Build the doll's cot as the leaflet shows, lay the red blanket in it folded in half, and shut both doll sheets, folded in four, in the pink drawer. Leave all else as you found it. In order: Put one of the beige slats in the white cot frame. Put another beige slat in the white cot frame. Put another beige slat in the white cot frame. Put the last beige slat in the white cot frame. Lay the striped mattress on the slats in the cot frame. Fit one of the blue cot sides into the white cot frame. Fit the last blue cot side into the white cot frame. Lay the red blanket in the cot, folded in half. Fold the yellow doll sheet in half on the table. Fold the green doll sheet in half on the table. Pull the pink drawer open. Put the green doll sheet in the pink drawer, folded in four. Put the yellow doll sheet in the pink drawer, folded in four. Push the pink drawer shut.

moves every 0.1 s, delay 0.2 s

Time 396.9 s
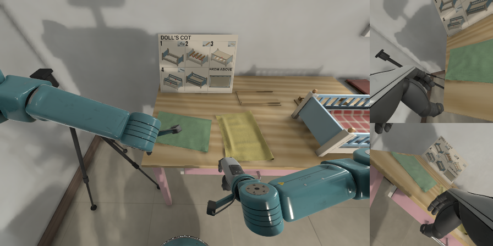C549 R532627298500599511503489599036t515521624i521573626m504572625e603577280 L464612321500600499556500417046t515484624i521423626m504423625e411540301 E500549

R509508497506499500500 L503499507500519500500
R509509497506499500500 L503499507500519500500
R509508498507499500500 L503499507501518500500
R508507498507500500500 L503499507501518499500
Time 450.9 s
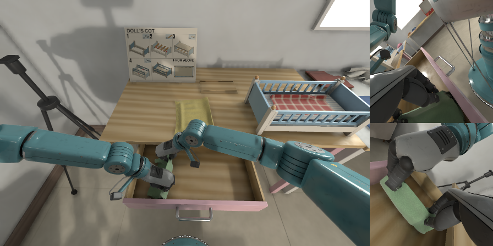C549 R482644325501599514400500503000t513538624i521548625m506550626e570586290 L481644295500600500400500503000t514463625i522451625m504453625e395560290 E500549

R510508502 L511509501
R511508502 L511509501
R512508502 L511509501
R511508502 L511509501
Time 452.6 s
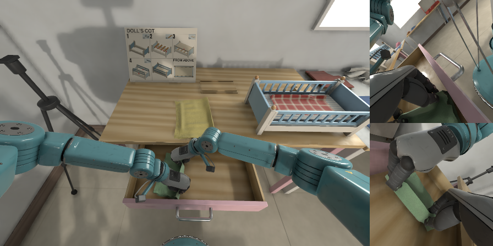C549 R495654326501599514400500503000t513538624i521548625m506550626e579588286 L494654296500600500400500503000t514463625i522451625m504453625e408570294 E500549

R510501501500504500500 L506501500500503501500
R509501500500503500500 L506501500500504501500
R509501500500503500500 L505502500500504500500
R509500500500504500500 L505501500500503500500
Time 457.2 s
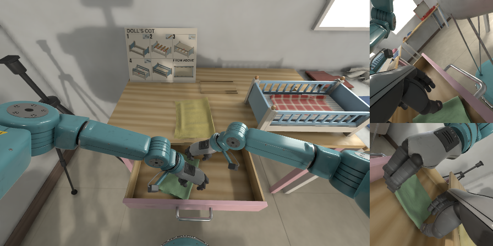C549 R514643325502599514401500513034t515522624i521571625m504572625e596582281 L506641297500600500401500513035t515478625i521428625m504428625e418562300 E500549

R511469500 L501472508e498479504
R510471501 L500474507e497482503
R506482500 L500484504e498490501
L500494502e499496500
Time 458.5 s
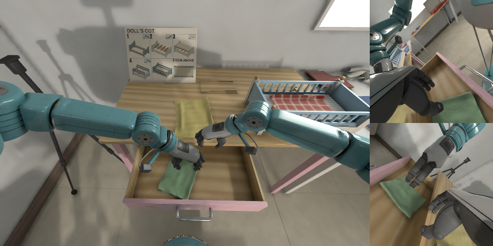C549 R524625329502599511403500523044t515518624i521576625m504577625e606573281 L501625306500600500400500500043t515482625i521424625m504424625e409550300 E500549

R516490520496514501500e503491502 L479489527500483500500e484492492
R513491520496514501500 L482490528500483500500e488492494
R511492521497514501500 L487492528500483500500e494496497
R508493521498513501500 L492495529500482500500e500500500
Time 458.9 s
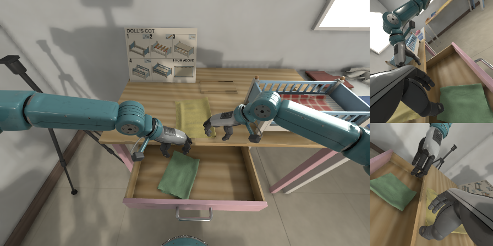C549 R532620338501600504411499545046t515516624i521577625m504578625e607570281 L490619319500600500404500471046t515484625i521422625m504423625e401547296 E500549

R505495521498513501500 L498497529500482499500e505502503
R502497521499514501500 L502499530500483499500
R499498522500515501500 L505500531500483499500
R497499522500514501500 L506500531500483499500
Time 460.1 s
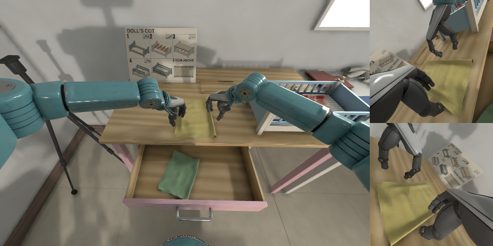C549 R532617365496600499451499587046t515516624i521577625m504578625e593569291 L492617356504600499449501414046t515484625i521422625m504423625e417550302 E500549

R495508516501508500500 L507505526500486499500
R495511513500505500500 L507509522501490499500
R495514510500503500500 L506514517501494500500
R495515509 L506517513
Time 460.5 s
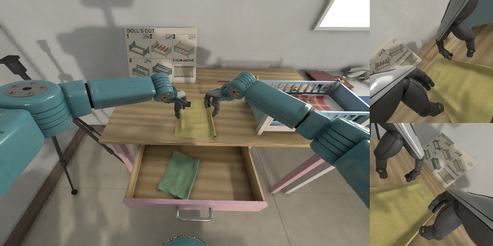C549 R529619374495600499468499595046t515516624i521577625m504578625e585570294 L495618370505600499473501404046t515484625i521422625m504423625e428553304 E500549

R495516508 L506519510
R495515507 L505519509
R497512505 L503515506
R499509502 L501510502
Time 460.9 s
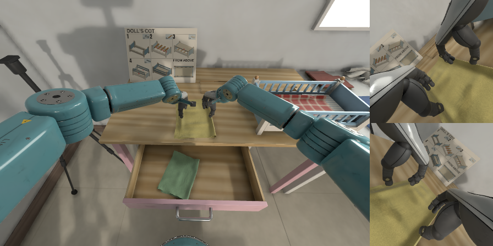C549 R527625378495600499471499596046t515516624i521577625m504578625e579572296 L498624376505600500478501402046t515484625i521422625m504423625e438558304 E500549

R500507500 L500506500
R500507500 L500506500
R500506500 L500507500
R500506500 L500507500
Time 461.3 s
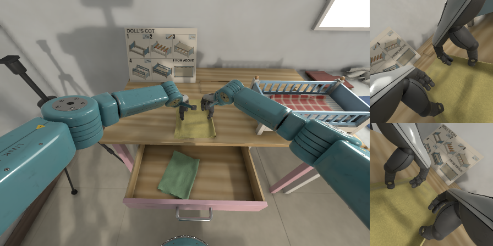C549 R526630379495600499470499595046t515516624i521577625m504578625e576574296 L499630378505600500478501402046t515484625i521422625m504423625e441561303 E500549

R500506500 L500506500
R500506500 L500506500
R501504500
L500502500
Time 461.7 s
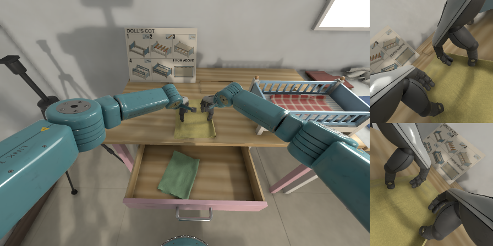C549 R526633379495600499470499595046t515516624i521577625m504578625e575575296 L499633378505600500478501402046t515484625i521422625m504423625e443563303 E500549

hold
hold
Rt500505500i500496500m500496500 Lt500493500i500505500m500505500
hold
Ri500496500m500496500 Li500505500m500505500
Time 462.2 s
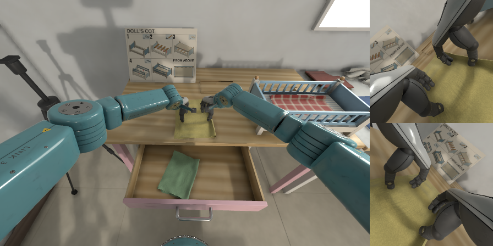C549 R526633379495600500470499595046t515516624i521577625m504577625e575575296 L499633378505600500478501402046t515484624i521422625m504423625e443564303 E500549

Rt500504500i500496500m500496500 Lt500495500i500505500m500505500
Rt500504500i500496500m500496500 Lt500495500i500505500m500505500
Ri500496500m500496500 Li500505500m500505500
Rt500504500i500496500m500496500 Lt500495500i500505500m500505500
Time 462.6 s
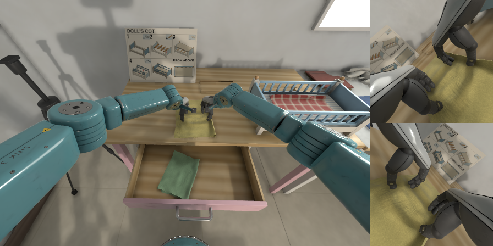C549 R526633379495600500470499595039t515519624i521573625m504574625e575575296 L499633378505600500478501402036t515479625i521428625m504428625e443563303 E500549

Rt500504500i500496500m500496500 Lt500494500i500505500m500505500
Rt500504500i500496500m500496500 Li500505500m500505500
Rt500504500i500496500m500496500 Lt500494500i500505500m500505500
Rt500505500i500496500m500496500 Lt500494500i500505500m500505500
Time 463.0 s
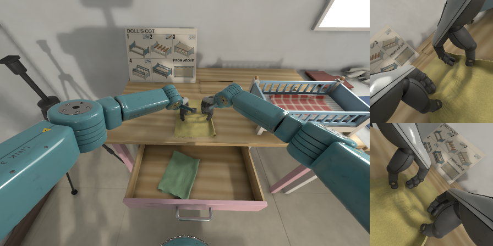C549 R526633379495600500470499595031t516522624i521567625m505569625e575575296 L499633378505600500478501402025t515475625i521435625m504435625e443563303 E500549

Ri500496500m500496500 Lt500493500i500505500m500505500
Rt499505500i500496500m500496500 Lt500493499i500505500m500505500
Rt499505500i500496500m500496500 Lt500493499i500505500m500505500
Rt499505500i500496500m500496500 Lt500493499i500506500m500505500
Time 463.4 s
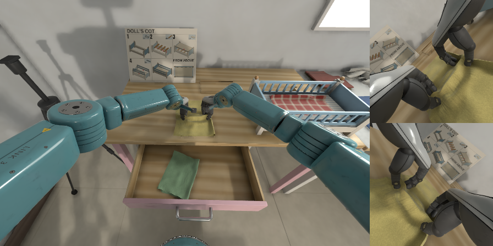C549 R526633379495600499470499595023t516525624i521563625m505564625e575575296 L499633378505600500478501402014t515469625i521440625m504440625e443563303 E500549

Rt500506500i500496500m500496500 Li500506500m500506500
Rt500506500i500496500m500496500 Lt500496500i500506500m500505500
Rt500506499i500496500m500496500 Lt500496500i500506499m500505500
Rt500506499i500495500m500496500 Lt500495500i500506498m500505500
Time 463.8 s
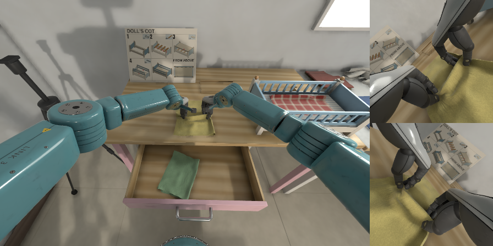C549 R526633379495600499470499595014t515530625i521558625m505559625e575575296 L499633378505600500478502402000t515462624i521447626m504446625e443564303 E500549

Rt500506500i500495500m500496500 Li500504499m500501500
Ri500495500m500495500 Lt501483494i499513495m501505497
Rt500505500i500494499 Lt503470486i497521490m501510494
Rt500503499i500493498m500495500 Lt505461479i496527485m501514492
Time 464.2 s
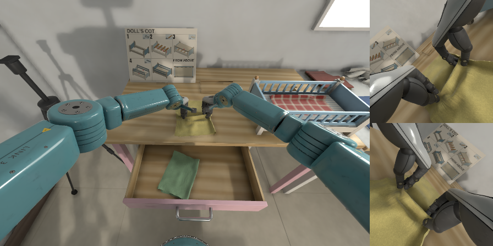C549 R526633379495600500470499595005t515535625i521554626m505555625e575575296 L499633378505600501478502402000t515463626i521449626m504450626e443563303 E500549

Rt500502499m500494500
Ri500497499
Rt500510497i499494498m500498498
Rt501521493i498488495m500496496
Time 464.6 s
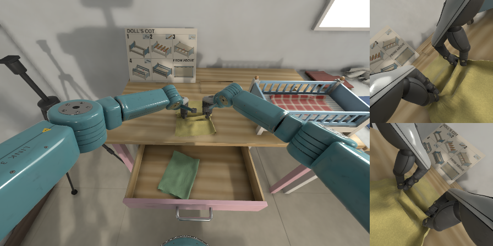C549 R526633380494600500470498595002t515535625i521552626m505552626e575575296 L499633378505600501478502402000t515461625i522450625m504451625e443564303 E500549

Rt503531487i497481491m500493494
Rt503532486i498480490m500491494
hold
hold
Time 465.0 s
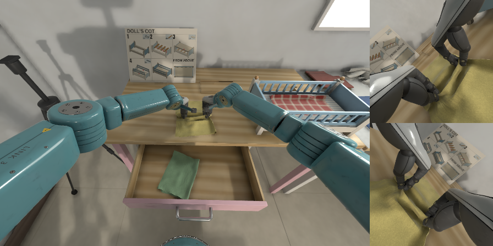C549 R526633379494600500470498595000t515536625i521550626m504551625e575575296 L499633378505600501478502402000t515461625i522450626m506451625e443564303 E500549

Rm502491495
hold
hold
R502500500 L499498500
R502496500 L499494500e497492503
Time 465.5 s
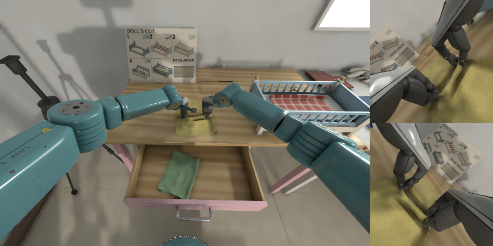C549 R526633379494600500470499595000t515536625i521550626m503551625e575575296 L499633378505600501478502402000t515461625i522450626m506451625e443564303 E500549

R502492500 L499490501
R501489500 L499489500
R500488500e505492502 L499489500
R500489501 L499490500
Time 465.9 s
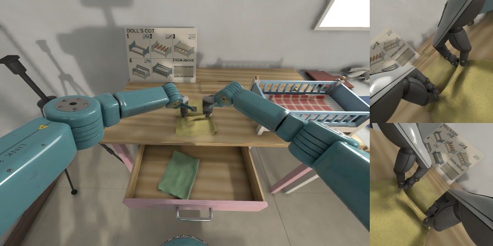C549 R526631379495600499470499595000t515536625i521550626m503551625e576574296 L499631378505600500478502402000t515461625i522450626m506451625e442561303 E500549

R501490501 L500490500
R501490500 L500489500
R501489499 L500489500
R500490500 L500490500
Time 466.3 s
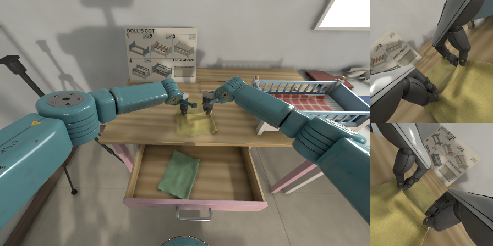C549 R526626379495600500470499595000t515537625i521551626m503551625e577571297 L499626377505600500478502402000t515461625i522450626m506451625e440559304 E500549

R500494500
R500498500
L500500500
hold
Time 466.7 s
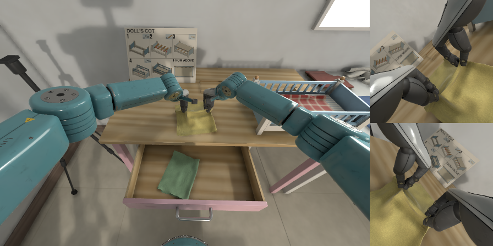C549 R526622379495600500470499596000t515537625i521550626m503551625e578570297 L499622378505600500478502402000t515461625i522450626m506451625e439557305 E500549

hold
R500495500 L500495500
R500489500 L500490500
R500486500 L500487500
R499487500 L500487500
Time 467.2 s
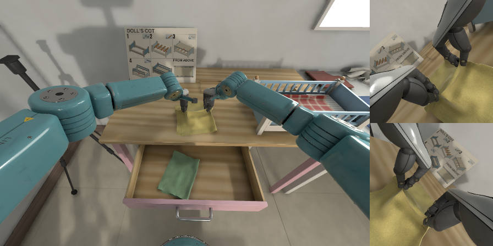C549 R526621379495600500470499596000t515537625i521550626m503551625e578570297 L499621378505600500478502402000t515461625i522450626m506451625e439556305 E500549

R500488500 L500487500
R500487500 L501487500
R500487500 L500487500
R499487500 L500487499
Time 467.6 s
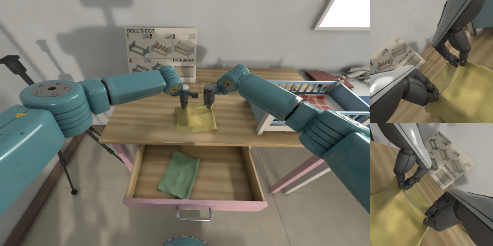C549 R526615379495600500470499596000t515537625i521550626m503551625e579568298 L499615378505600500478502402000t515461625i522450626m506451625e438553305 E500549

R499488499 L500487499
R500487499 L501487499
R500486499 L501487499
R500485499 L501486498e497489501
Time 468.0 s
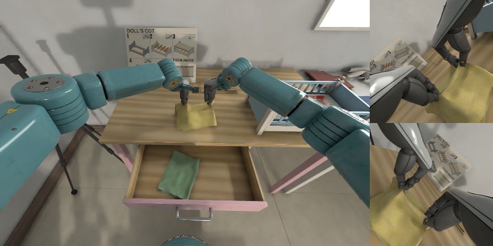C549 R526610379495600500470499596000t515537625i521550626m503551625e580566298 L499610377505600500478502402000t515461625i522450625m506451625e437551305 E500549

R500486498 L500485498
R499485497 L500485498
R500485497 L500485497
R500485497 L500486497
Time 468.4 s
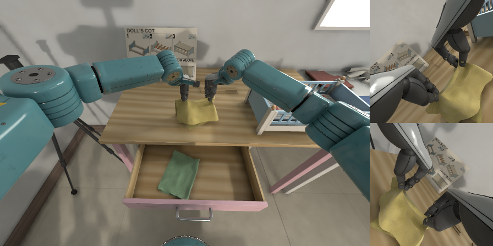C549 R526604378495600500470499596000t515537625i521550626m503551625e581563299 L499603376505600500478502402000t515460625i522450625m506451625e435546306 E500549

R500486497e504490501 L500486497
R500486497 L500486497
R500491498 L500491498
L500497499
